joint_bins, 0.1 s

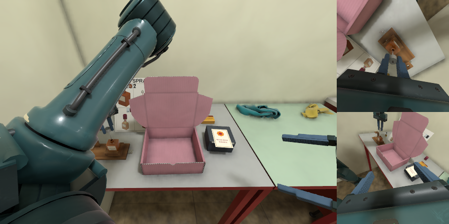R joints 31 28 -13 121 -90 85 -55, 404 -69 281, 9 89 -45, 92 10 39, 110. L joints 119 1 118 113 70 54 150, 303 499 155, 1 1 -100, -94 33 -1, 21. Torso joints 463. Base. Head 34 36. Camera 101 49 556, 66 46 -59, 57 -82 0

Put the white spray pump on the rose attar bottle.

128 128 128 128 128 128 128 255 124 131 132 127 133 124 125 35 128 128 128 128 128 128
